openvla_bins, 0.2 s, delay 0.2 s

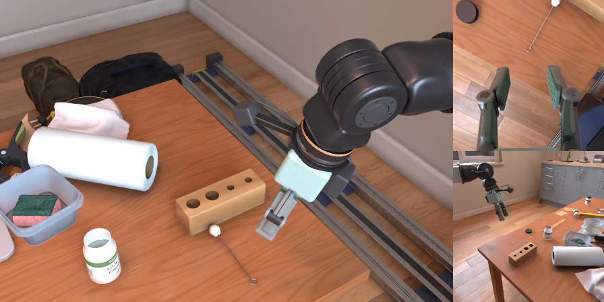R 64 81 678, -29 63 72, 45 -57 69, 45. Camera 655, 0 -77 -64

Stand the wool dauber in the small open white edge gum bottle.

126 141 135 133 145 150 118
